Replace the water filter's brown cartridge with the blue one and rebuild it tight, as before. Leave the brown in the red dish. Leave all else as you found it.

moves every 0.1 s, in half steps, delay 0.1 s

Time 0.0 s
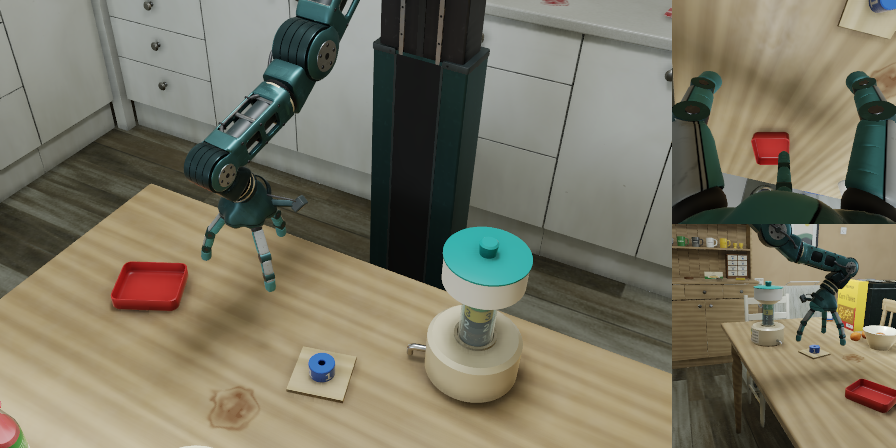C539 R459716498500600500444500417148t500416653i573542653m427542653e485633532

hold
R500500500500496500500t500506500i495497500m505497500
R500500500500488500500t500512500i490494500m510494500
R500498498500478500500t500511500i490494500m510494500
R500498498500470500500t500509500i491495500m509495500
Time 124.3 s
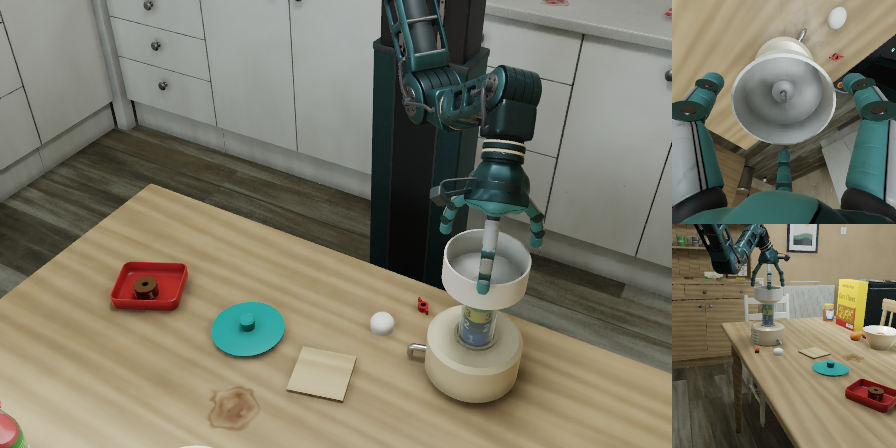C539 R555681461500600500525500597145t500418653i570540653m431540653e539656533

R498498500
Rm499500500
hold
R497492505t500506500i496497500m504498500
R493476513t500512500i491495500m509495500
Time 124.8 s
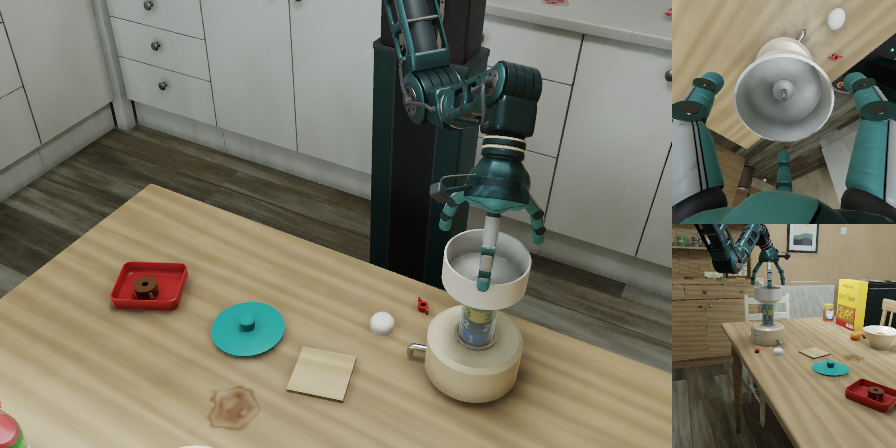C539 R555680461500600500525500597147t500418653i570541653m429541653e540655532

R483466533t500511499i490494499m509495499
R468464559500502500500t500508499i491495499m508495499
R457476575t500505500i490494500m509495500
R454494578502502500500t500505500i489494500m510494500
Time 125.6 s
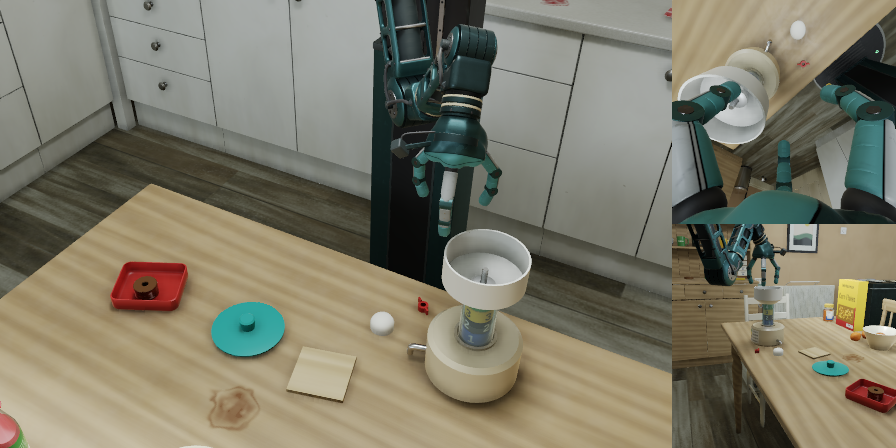C539 R542678484500600500527500596098t500438652i546527652m452528653e532666547

R475590542500502500500t500509500i490494500m510494500
R481596533500504500500t500509500i490494500m510494500
R487602522t500510500i490494500m511494500
R493604513t500512500i490494500m511494500
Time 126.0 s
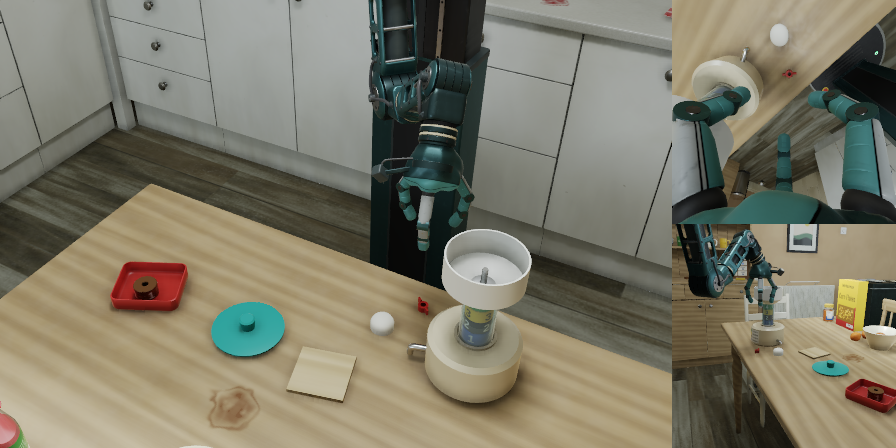C539 R536698494500600500529500596071t500449652i534519652m464521653e526673566

R497604505500502500500t500512500i495497500m511494500
R498604502t500512500i496497500m505497500
R500602500498502500500t500512500i497498500m504498500
R500600500498502502500t500501500m503498499
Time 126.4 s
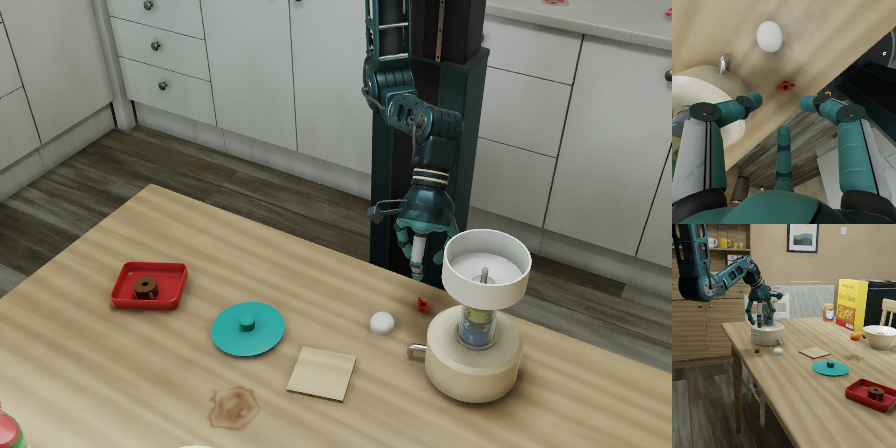C539 R535721496500600501530499595045t500464652i525514652m476514653e523674575

R500584500t500503498i492495497m508495497
R500562500500502500500t500505500i499500500m501500500
R500536500t500505499i497498499m503498499
R500514500t500507498i494496497m507496497
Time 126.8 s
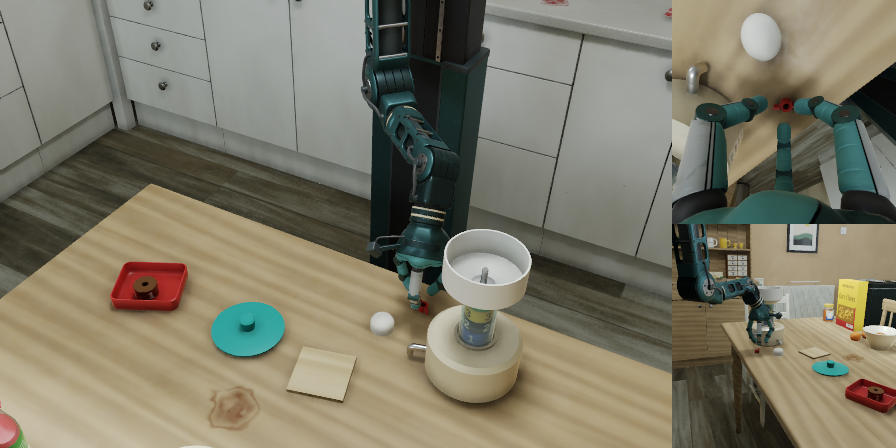C539 R535739496500600501531499595032t500471652i519511651m481511651e523674575

Rt500501501i502501501m498501501
Rm495503502
hold
hold
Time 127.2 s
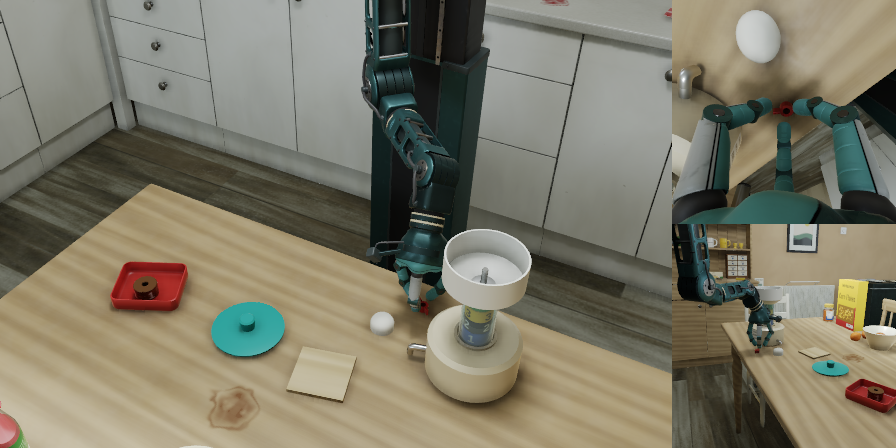C539 R535741496500600500532500595031t500474652i520511652m480511652e523674575

R509508506500496500500
R516516509500492500500
R513526509
R505532503
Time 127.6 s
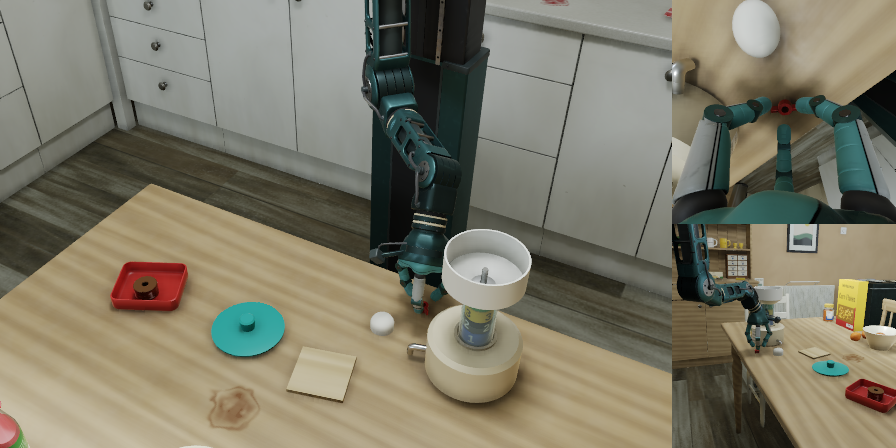C539 R537742497500600500529500596035t500474653i522513652m478513653e523674576

R500522500
hold
R500500500
hold
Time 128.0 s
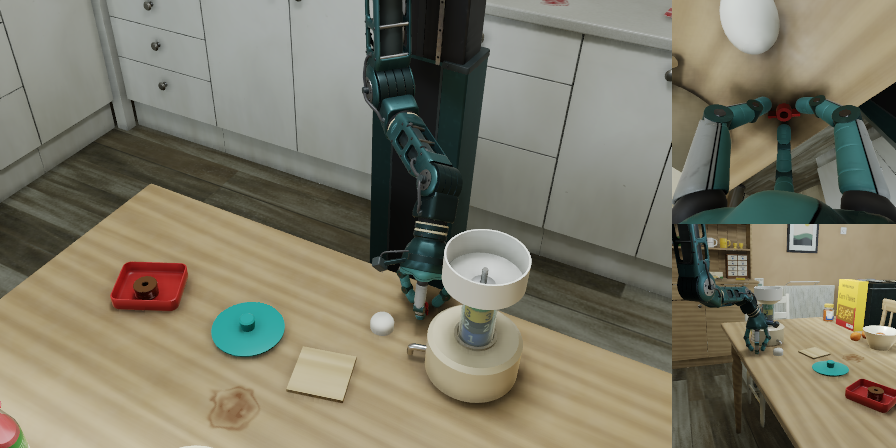C539 R538747497500600500528500596035t500474653i522513652m478513653e523674575

Rt500504500i498499500m503498500
Rt500506500i496498500m505497500
Rt500506500i496498500
Rt500506500i496497500m505497500
Rt500506500i496497500m505497500
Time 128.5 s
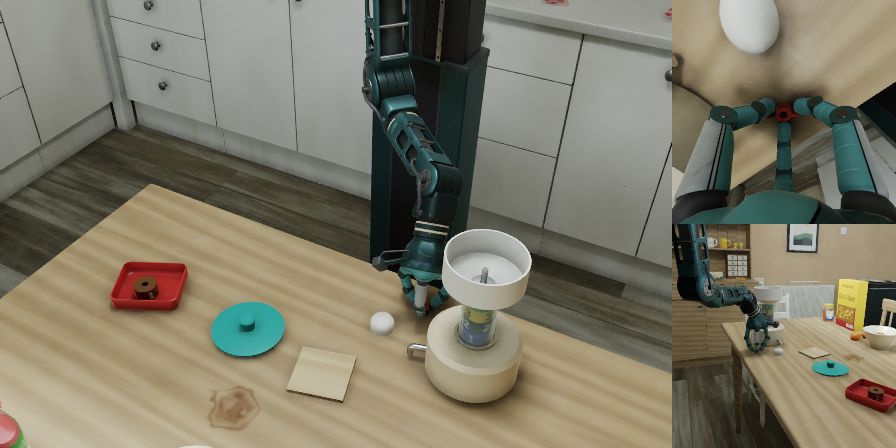C539 R538747497500600500528500596026t500479653i519511652m482511653e523674575

Rt500506500i496497500m505497500
Rt500501500i495497500m501499500
Rt500500499i495497500
Ri494497499
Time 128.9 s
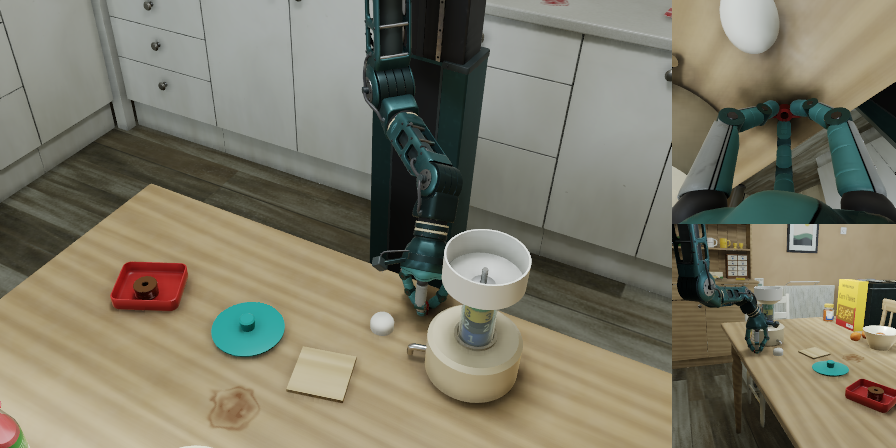C539 R538747497500600500528500596017t500484654i515509653m484509654e523674575

Rt500505498i497498498m505497498
Rt500509497i493496496m510494495
Rt500509497i491495495m512493494
Ri491495495
